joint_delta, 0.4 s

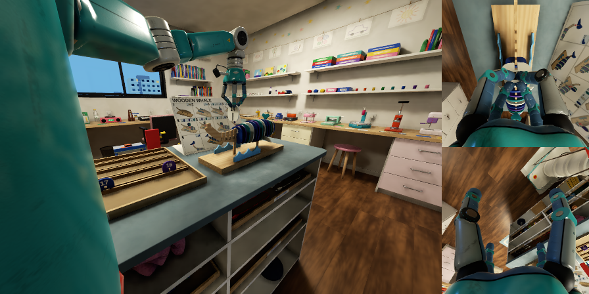R joints 123 68 -89 110 -54 91 156, 372 -196 1179, 0 0 -100, 0 100 0, 126, tips 0 -73 123, 72 0 123, 0 72 123, -72 0 123. L joints 78 66 -52 52 -97 105 140, 549 513 1073, 0 0 -100, -73 68 0, 7, tips 0 11 120, 11 0 120, 0 -10 120, -9 0 120. Torso joints 450. Base. Head 52 17. Camera 135 73 1088, 59 75 -30, 78 -62 0

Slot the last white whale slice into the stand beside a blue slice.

L450506501543501455508493t501492495i479498486m503519487r515497491 B500500500
